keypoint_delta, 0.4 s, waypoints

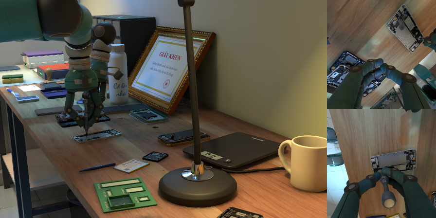R -227 334 1200, 1 100 0, 90 -1 43, 3, tips 0 -9 145, 12 9 146, -12 13 145. L -231 335 1341, -20 95 -23, -33 -29 -90, 0, tips 0 6 145, 12 -4 146, -12 -3 146. Base. Camera 391, -1 25 97, 100 2 0

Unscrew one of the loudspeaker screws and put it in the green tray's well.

R500502498508500496492500504t500521489i500489496m500478490 L500500501501500498501500498t500498499i500502499m500502500 B501500500
